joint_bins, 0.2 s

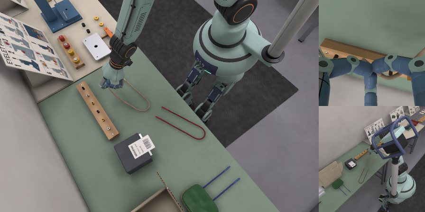R joints 18 30 116 -24 -1 -59, 509 -178 82, 44 -17 -88, 40 92 2, 1, tips 0 -7 128, 9 3 132, -8 3 132. Torso joints 276. Base. Camera 602 326 856, -24 -33 -91, -76 65 -4

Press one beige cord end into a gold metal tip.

126 127 132 125 105 177 5 128 128 128 128 128 128 128 128 128 128 128 128 128
